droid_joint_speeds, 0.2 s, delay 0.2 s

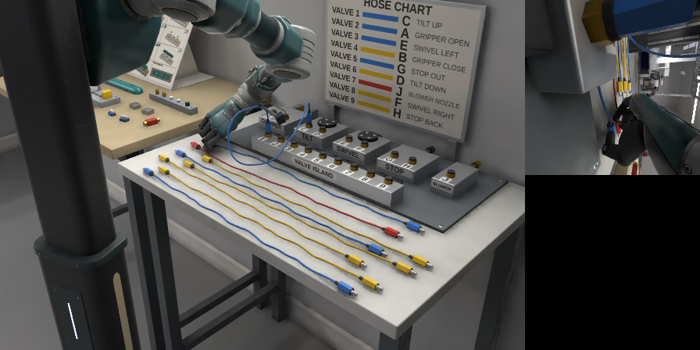R joints 59 11 -94 48 -55 80 7, 464 74 2, -2 66 -75, -100 -4 -1, 10, tips 17 29 106, 18 65 107, 6 43 74, -10 40 66, -22 39 59. Torso joints 838. Base. Camera -656 -643 600, 79 39 -46, 43 -90 -2

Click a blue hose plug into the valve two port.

[-0.01, 0.01, 0.00, 0.00, 0.00, 0.00, -0.01, 0.96, -0.001, 0.021, 0.004, 0.001, -0.021, 0.004, 0.000, 0.000, 0.000, 0.000, 0.000, 0.000, 0.000, 0.000, 0.000, 0.000, 0.000, 0.000, 0.00]
